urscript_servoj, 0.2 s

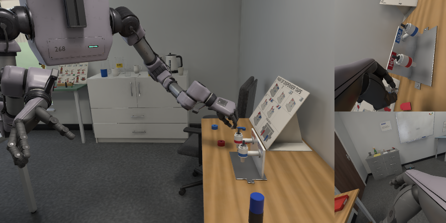R joints -8 5 143 163 82 -97, 456 -211 290, 68 29 -67, 37 -93 -2, 96, tips 15 -12 123, 26 105 124, 5 106 125, -16 106 122, -40 102 103. L joints -28 40 107 -19 -50 43, 365 543 119, 5 50 -87, -97 -20 -17, 2, tips 14 -34 124, 21 -59 126, 5 -44 66, -12 -41 59, -27 -39 54. Torso joints 557. Base. Camera 1054 -288 525, -78 55 -30, 58 81 -5
servoj([-0.1456, 0.0929, 2.4907, 2.8524, 1.4230, -1.6910]) # right
rq_move(0) # right
set_thumb([0.015, -0.012, 0.123]) # right
set_index([0.026, 0.105, 0.124]) # right
set_middle([0.005, 0.106, 0.125]) # right
set_ring([-0.016, 0.106, 0.122]) # right
set_little([-0.040, 0.102, 0.103]) # right
servoj([-0.4953, 0.6999, 1.8631, -0.3305, -0.8702, 0.7482]) # left
rq_move(249) # left
set_thumb([0.014, -0.034, 0.124]) # left
set_index([0.021, -0.059, 0.126]) # left
set_middle([0.005, -0.044, 0.066]) # left
set_ring([-0.012, -0.041, 0.059]) # left
set_little([-0.027, -0.039, 0.054]) # left
set_torso([0.557])
set_base([0.000, 0.000, 0.0000])

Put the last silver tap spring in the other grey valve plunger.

servoj([-0.1450, 0.0942, 2.4909, 2.8536, 1.4243, -1.6905]) # right
servoj([-0.4171, 0.7090, 1.9613, -0.2098, -0.9279, 0.5549]) # left
rq_move(254) # left
set_thumb([0.016, -0.041, 0.122]) # left
set_index([0.021, -0.052, 0.124]) # left
set_middle([0.005, -0.044, 0.067]) # left
set_ring([-0.011, -0.041, 0.059]) # left
set_little([-0.027, -0.038, 0.055]) # left
